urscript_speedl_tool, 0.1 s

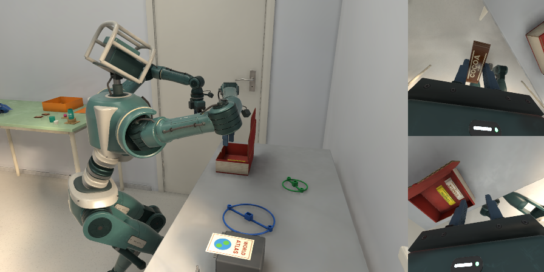R 96 441 1160, 0 100 0, -51 0 -86, 43. L -35 474 1529, 1 100 0, 37 0 -93, 32. Base. Camera 611, 0 34 94, 100 1 0

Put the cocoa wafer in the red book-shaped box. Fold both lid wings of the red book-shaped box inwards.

speedl(in_tool([0.000, 0.000, 0.000, 0.00, 0.00, 0.00]), a=5) # right
rq_move(156) # right
speedl(in_tool([0.000, 0.000, 0.000, 0.00, 0.00, 0.00]), a=5) # left
rq_move(186) # left
set_base([0.012, 0.034, -0.26])
